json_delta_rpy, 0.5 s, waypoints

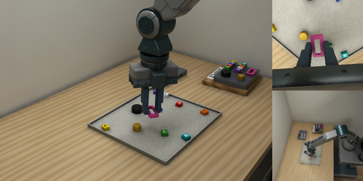R 502 163 889, 0 1 -100, -58 -82 -1, 23. Base. Camera 81 780 1318, 54 -71 -45, -79 -62 2

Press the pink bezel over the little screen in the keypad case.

{"arm": {"position": {"x": 121.0, "y": -164.9, "z": -0.6}, "rotation": {"roll": -0.4, "pitch": 0.1, "yaw": -31.6}, "grip": 0.00}}
